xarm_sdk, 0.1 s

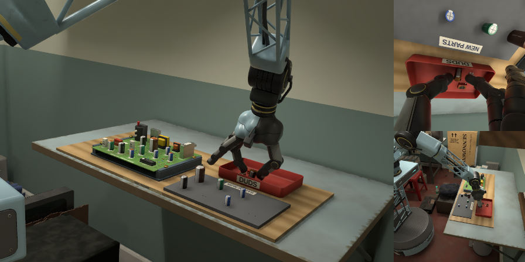R 846 39 854, 22 21 -95, -30 94 14, 26, tips 0 -26 176, 30 108 170, 0 23 178, -30 106 170. Base. Camera -1 -534 1213, 71 66 -26, 69 -72 8
arm.set_servo_cartesian([845.7, 39.5, 853.8, 171.9, 15.5, -164.6])
arm.set_gripper_position(145)
arm.move_thumb(0.0, -26.0, 176.0)
arm.move_index(30.3, 107.7, 170.1)
arm.move_middle(0.0, 23.3, 178.2)
arm.move_ring(-30.3, 106.4, 170.2)
base.move(0.0, 0.0, 0.0)

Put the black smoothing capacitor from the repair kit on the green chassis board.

arm.set_servo_cartesian([845.8, 39.5, 854.0, 171.9, 15.5, -164.6])
arm.set_gripper_position(147)
arm.move_thumb(0.0, -25.4, 175.9)
arm.move_index(30.3, 122.1, 159.2)
arm.move_middle(0.0, 24.3, 178.1)
arm.move_ring(-30.3, 121.1, 160.3)
base.move(0.1, 0.0, 0.0)
